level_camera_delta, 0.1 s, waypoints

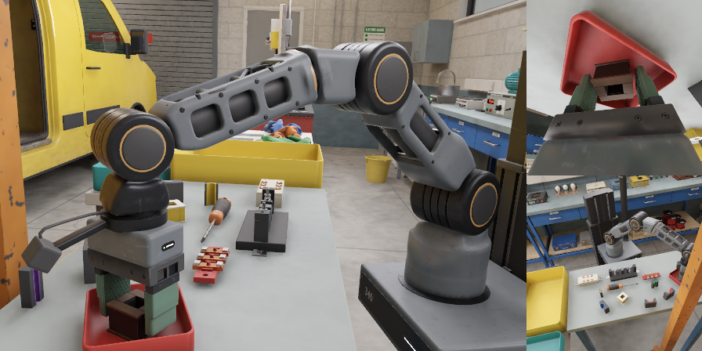R -132 268 478, 1 100 0, -85 1 53, 60. Base. Camera 298, 1 22 97, 100 -4 0

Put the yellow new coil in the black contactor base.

R500456500500500500500 B500500500
